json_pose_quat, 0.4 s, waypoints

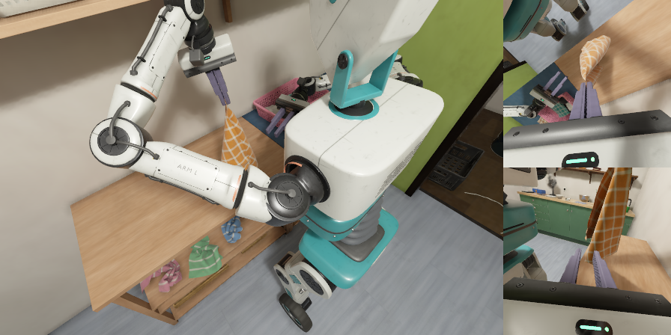R 365 -44 212, -17 95 -25, 98 17 0, 28. L 396 117 416, 8 -22 -97, 50 85 -16, 2. Base. Camera -118 419 773, 54 -38 -75, -66 -75 -9
{"right": {"position": [0.365, -0.044, 0.212], "rotation": [0.471, -0.507, -0.605, -0.394], "gripper": 0.028}, "left": {"position": [0.396, 0.117, 0.416], "rotation": [0.066, 0.253, 0.960, -0.098], "gripper": 0.002}, "base": [0.000, 0.000, 0.000]}

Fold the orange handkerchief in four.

{"left": {"gripper": 0.000}}
